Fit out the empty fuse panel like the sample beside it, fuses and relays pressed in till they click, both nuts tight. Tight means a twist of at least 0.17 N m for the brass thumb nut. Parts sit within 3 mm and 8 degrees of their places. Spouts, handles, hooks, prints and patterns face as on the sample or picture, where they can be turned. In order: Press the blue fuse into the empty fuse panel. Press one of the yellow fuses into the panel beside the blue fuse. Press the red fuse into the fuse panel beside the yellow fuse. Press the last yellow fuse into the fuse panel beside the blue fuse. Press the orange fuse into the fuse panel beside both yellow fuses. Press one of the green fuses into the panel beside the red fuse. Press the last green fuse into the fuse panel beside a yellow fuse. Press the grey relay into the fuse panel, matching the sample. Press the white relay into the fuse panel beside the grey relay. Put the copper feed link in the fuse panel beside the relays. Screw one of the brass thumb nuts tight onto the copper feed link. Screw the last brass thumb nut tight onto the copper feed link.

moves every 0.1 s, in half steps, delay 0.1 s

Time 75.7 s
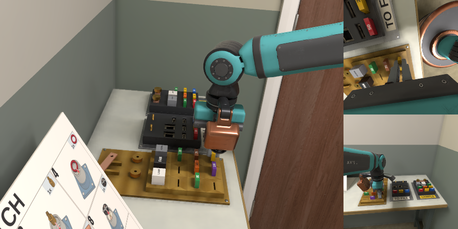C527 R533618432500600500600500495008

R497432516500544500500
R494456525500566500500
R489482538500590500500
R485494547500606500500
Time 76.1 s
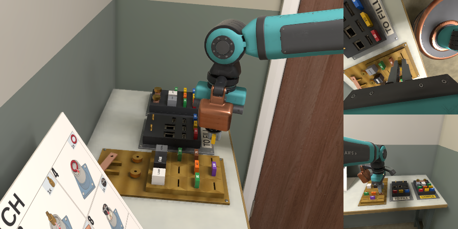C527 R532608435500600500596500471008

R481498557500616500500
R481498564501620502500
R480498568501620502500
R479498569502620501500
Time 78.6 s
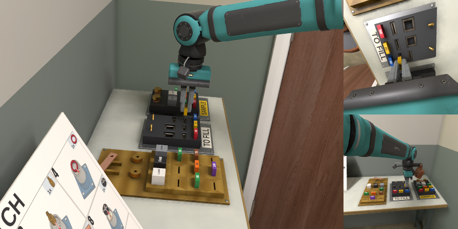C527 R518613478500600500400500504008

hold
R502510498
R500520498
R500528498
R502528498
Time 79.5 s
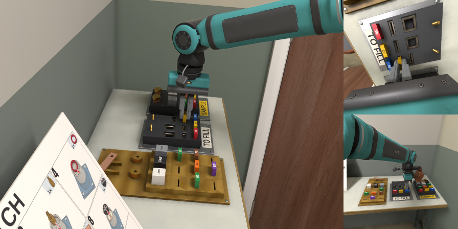C527 R518619478500600500400500505008

R502524500
R502524498
R502524498
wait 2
R502512498
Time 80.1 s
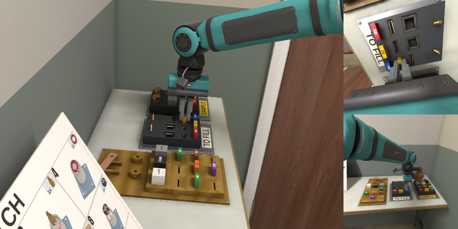C527 R518621478500600500400500505008

R502500498500500500510
R502498498
hold
hold
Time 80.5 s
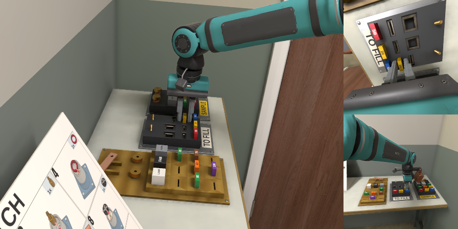C527 R518621478500600500400500505018

R502490500
R502474500
R502456496
R505450478
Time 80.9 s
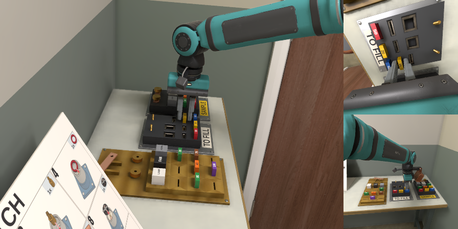C527 R518619478500600500400500505018

R506456454
R510474417
R512486385
R513494361
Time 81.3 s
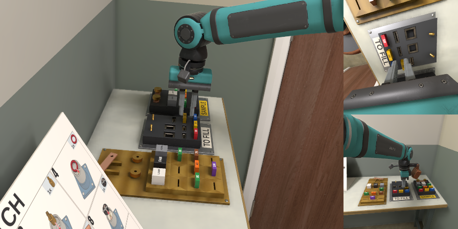C527 R518613470500600500400500505018

R515496351
R515498349
R516498347
R517498349498500500500
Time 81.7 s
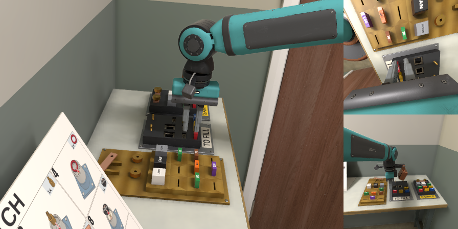C527 R520613447500600501400500505018

R515498357
R512498383
R510498415
R506498450
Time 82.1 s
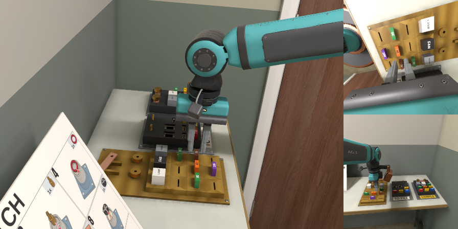C527 R522613425500600501400500505018

hold
R502498492
hold
hold
R502514500
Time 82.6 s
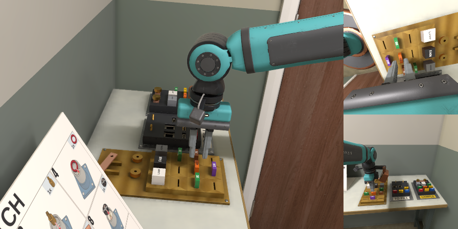C527 R523613421500600500400500505018

R502528500
R502542500
R502542500
R502534500
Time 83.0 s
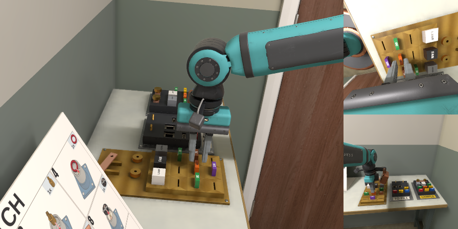C527 R523616421500600500400500505018

R502524500
hold
hold
R502500500
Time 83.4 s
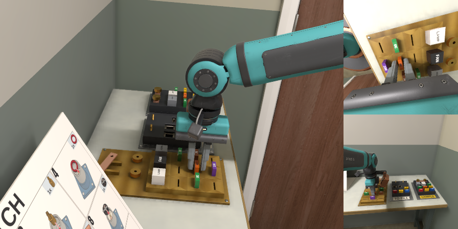C527 R523621421500600500400500505018

R502498500500500500482
hold
R502498500
hold
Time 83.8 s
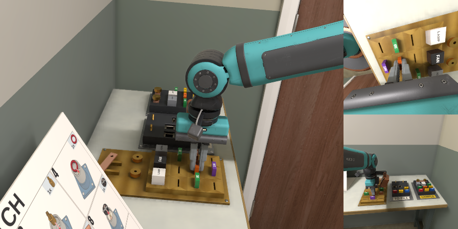C527 R523622421500600500400500505008

R502496500
R502476500
R502454502
R501428514
R498418534
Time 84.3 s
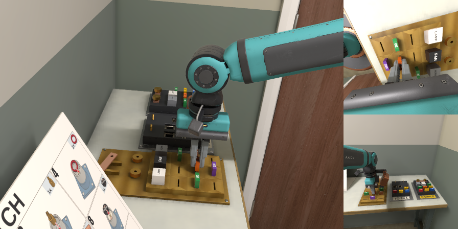C527 R523618421500600500400500505008

R493434570
R489460605
R486484631
R485494645
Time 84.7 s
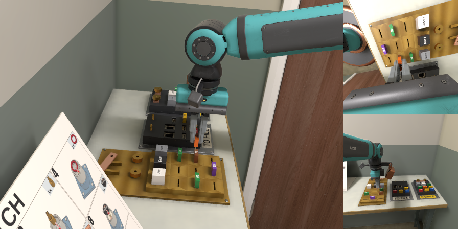C527 R521608432500600500400500505008

R485498651
R485500649
R488506633
R489512609
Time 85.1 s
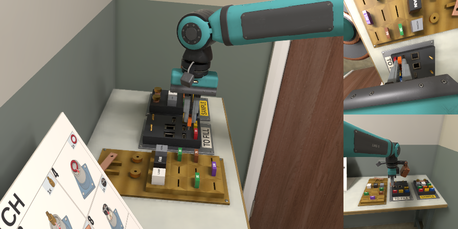C527 R519608456500600499400500505008

R495524570
R498530536
R501526512
hold
